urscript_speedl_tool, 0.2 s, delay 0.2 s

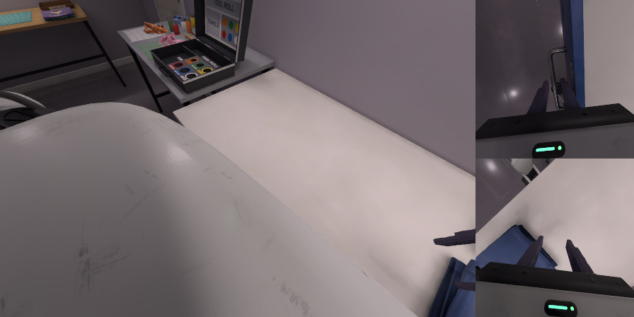R 422 364 10, 0 100 0, 13 0 99, 60. L -412 622 227, 1 100 0, 79 -1 61, 31. Base. Head 45 55. Camera 1356, 0 82 57, 100 0 0

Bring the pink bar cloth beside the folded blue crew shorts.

speedl(in_tool([0.000, 0.000, 0.000, 0.00, 0.00, 0.00]), a=5) # right
rq_move(135) # right
speedl(in_tool([0.002, -0.003, -0.127, 0.02, 0.00, 0.00]), a=5) # left
rq_move(194) # left
set_base([0.000, 0.000, 0.00])
set_head([0.00, 0.00])
